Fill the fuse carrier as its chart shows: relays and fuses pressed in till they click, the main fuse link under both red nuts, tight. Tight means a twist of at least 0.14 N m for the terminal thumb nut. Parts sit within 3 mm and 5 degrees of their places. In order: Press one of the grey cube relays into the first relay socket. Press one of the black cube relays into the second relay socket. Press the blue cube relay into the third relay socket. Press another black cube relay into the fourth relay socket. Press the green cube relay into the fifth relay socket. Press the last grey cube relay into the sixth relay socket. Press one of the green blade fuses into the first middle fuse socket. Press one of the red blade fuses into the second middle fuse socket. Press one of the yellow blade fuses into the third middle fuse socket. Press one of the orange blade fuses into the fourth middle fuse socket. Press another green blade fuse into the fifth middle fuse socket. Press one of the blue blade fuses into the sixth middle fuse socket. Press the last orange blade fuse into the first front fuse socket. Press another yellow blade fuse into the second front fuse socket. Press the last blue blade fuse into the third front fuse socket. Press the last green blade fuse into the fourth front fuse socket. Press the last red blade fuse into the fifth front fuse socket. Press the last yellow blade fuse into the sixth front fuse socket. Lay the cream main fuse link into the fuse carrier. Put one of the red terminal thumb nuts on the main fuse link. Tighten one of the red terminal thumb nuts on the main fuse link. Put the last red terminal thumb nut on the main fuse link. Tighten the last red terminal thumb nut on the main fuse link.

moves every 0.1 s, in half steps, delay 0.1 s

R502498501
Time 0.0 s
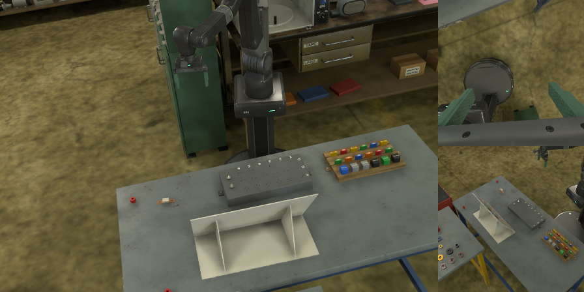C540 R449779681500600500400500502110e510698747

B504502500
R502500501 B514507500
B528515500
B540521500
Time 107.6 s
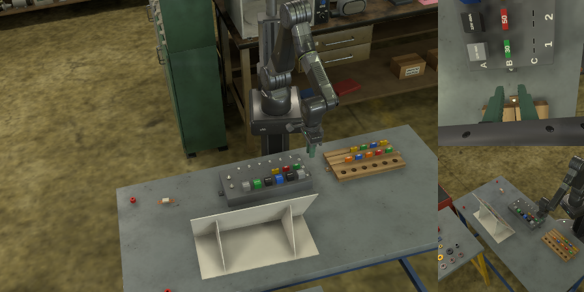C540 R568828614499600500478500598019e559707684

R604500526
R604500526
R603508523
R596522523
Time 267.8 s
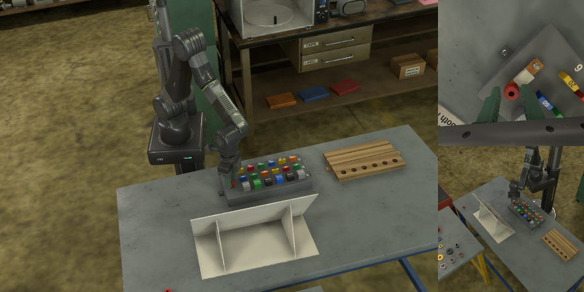C540 R484837589499600500537500593030e456711647

R499498502500388500500
R499498502500388500500
R497498500501390498500
R497500500500390500500
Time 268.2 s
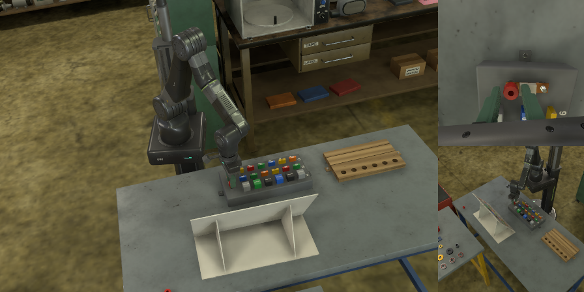C540 R484837589499600500466500594030e456711647

R497500500500388500500
R498498503500388500500
R498498503500388500500
R499498502500388500500
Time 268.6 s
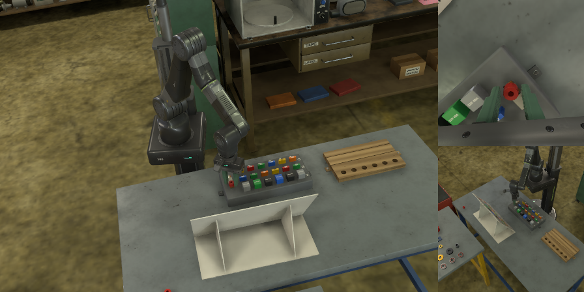C540 R484837589500600500408500539030e456711647

R499498502502390501500
R497498500500390500500
R499500502500388500500
R499500502500388500500
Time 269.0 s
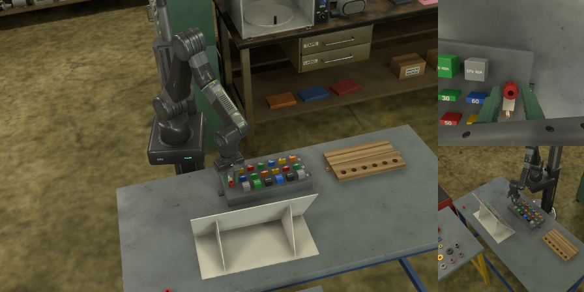C540 R484837589500600500414500450030e456711647

R499498502500388500500
R496498502500390500500
R496498502500390500500
R499498502500388500500
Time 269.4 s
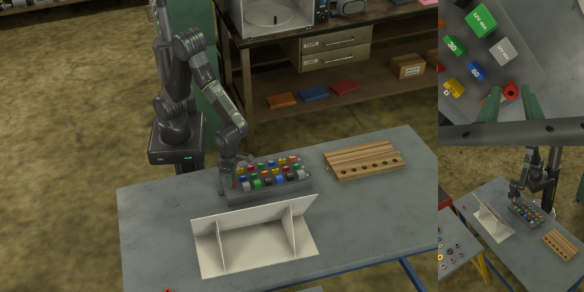C540 R484837589500600500469500405030e456711647

R499498502498388499500
R499498502498388499500
R497498500500390500500
R497500500500390500500
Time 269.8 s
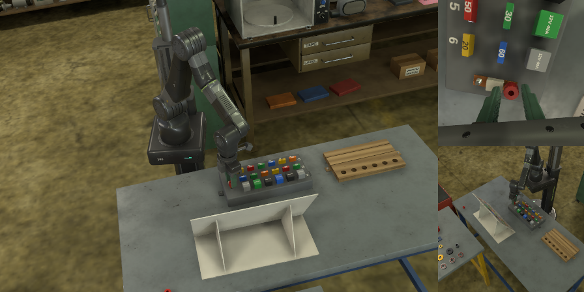C540 R484837589500600500558500418030e456711647

R499500502500388500500
R499498502500388500500
R499498502500388500500
R496498502500390500500
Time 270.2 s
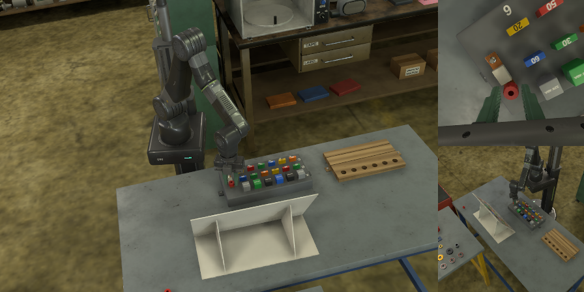C540 R484837589500600500599500487030e456711647

R496498502500414500500
R499498502498458499500
R499500502498488499500
hold
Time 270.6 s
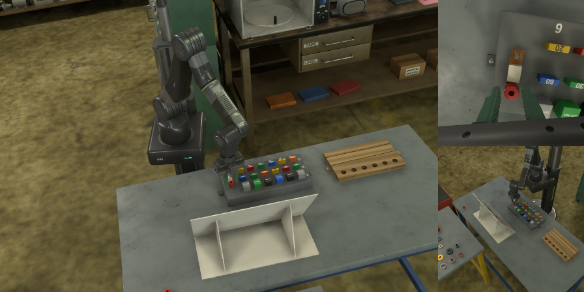C540 R484837589500600500589500545030e456711647

R497498500500500500470
hold
hold
hold
hold
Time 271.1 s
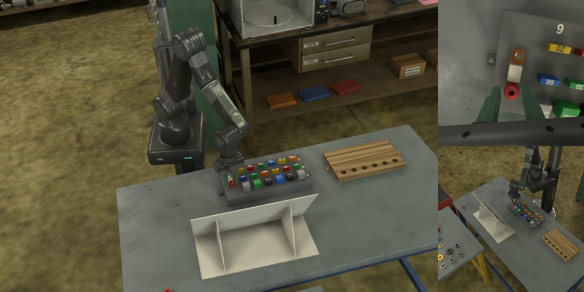C540 R484837589500600500589500546030e456711647

hold
R497498500500524500500
R497498500500566500500
R497498500500596500500
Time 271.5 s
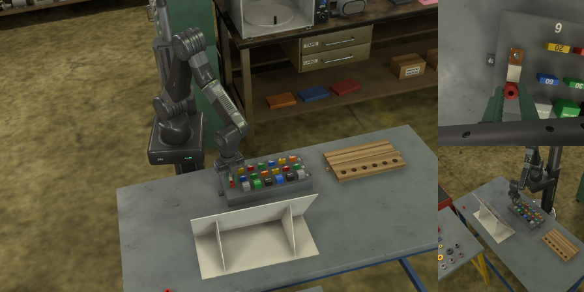C540 R484837589500600500592500540020e456711647

R497498500500604500500
R497498500500606500500
R497498500500606500500
R497498500500606500500
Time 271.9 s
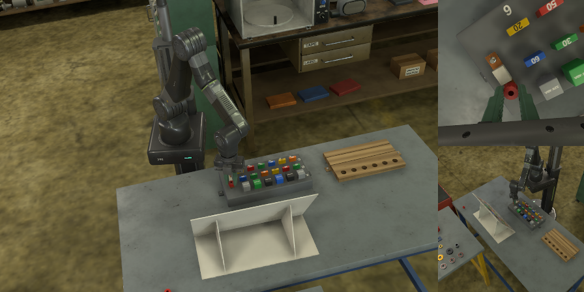C540 R484837589500600500595500467020e456711647

R497498500500606500500
R497498500500606500500
R497498500500606500500
R497498500500606500500
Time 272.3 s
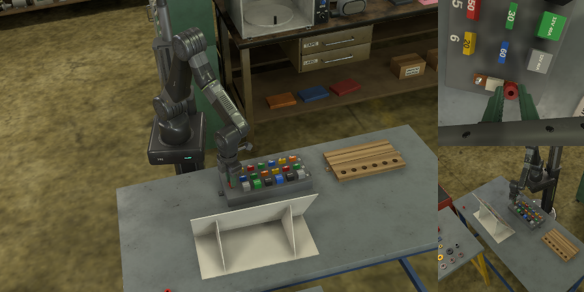C540 R484837589500600500552500415020e456711647

R497498500500606500500
R497498500500606500500
R497498500500606500500
R497498500500606500500
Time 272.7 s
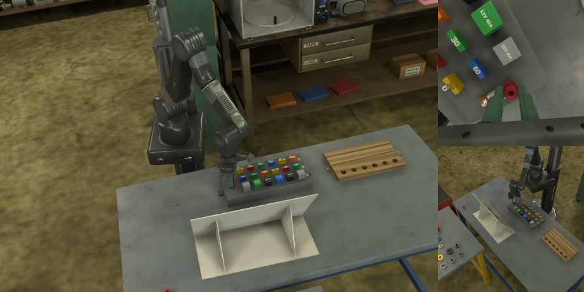C540 R484837589500600500476500403020e456711647

R497498500500606500500
R497498500499606502500
R497498500499606502500
R497498500500606500500
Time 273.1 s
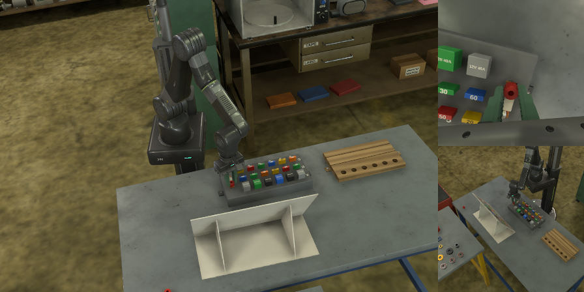C540 R484837589500600500410500457020e456711647

R497498500498606499500
R497498500498606499500
R497498500500606500500
R498498503500584500500
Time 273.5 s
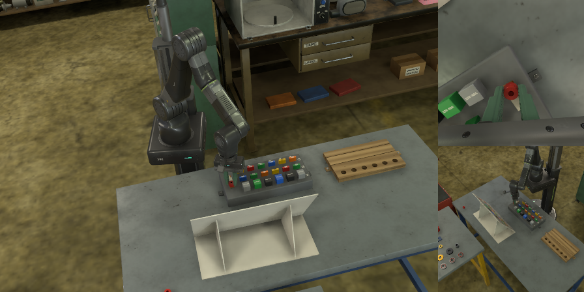C540 R484837589500600500403500524021e456711647

R498498503500542500500
hold
hold
hold
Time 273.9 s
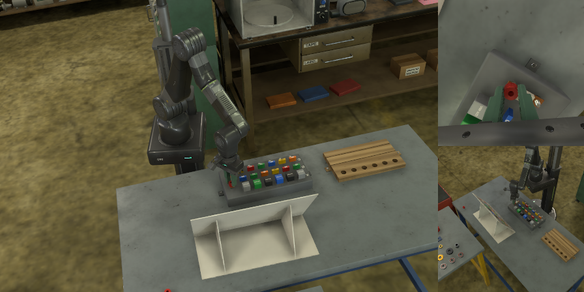C540 R484837589500600500424500566019e456711647

hold
R498498503500502500516
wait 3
R499498502500500500500
hold
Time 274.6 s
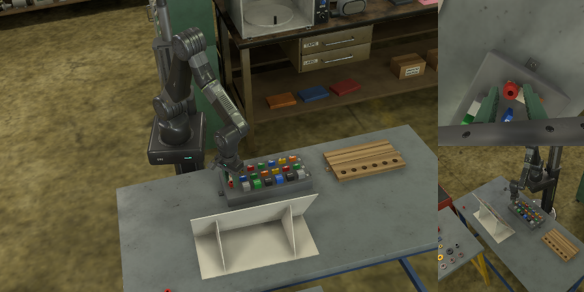C540 R484837590500600500425500566035e456711647

R497498500
R497498500
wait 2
R496478499
R487458494500498500500
R462454478496490502500
